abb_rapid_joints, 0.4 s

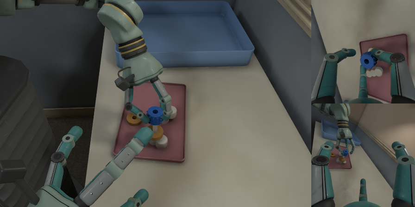R joints 29 33 -7 124 -108 70 -133, 476 -94 270, 37 93 -7, 93 -37 1, 142, tips 0 -82 147, 71 41 147, -71 41 147. L joints 69 46 -66 124 -143 92 -114, 504 129 128, 42 -35 -84, -88 -39 -27, 46, tips 0 31 146, 25 -15 146, -28 -16 147. Torso joints 281. Camera 553 -290 594, -9 69 -72, 99 16 3
T_ROB_R: MoveAbsJ [28.7,32.6,-7.3,124.3,-108.2,70.3,-133.0], vmax, fine, tool0;
T_ROB_R: g_MoveTo 142.1;
T_ROB_R: Set_thumb [0.0,-81.8,146.7];
T_ROB_R: Set_index [70.7,40.8,146.7];
T_ROB_R: Set_middle [-70.7,40.8,146.7];
T_ROB_L: MoveAbsJ [68.9,46.4,-66.0,124.4,-143.3,92.1,-114.0], vmax, fine, tool0;
T_ROB_L: g_MoveTo 45.6;
T_ROB_L: Set_thumb [0.0,30.9,146.4];
T_ROB_L: Set_index [24.9,-14.5,146.0];
T_ROB_L: Set_middle [-28.3,-16.2,146.8];
Set_torso [281.4];

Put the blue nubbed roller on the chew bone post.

T_ROB_L: MoveAbsJ [63.4,46.2,-66.2,123.5,-147.1,89.0,-114.0], vmax, fine, tool0;
T_ROB_L: g_MoveTo 27.2;
T_ROB_L: Set_thumb [0.0,25.4,145.4];
T_ROB_L: Set_index [21.2,-12.4,144.9];
T_ROB_L: Set_middle [-21.1,-10.1,144.7];
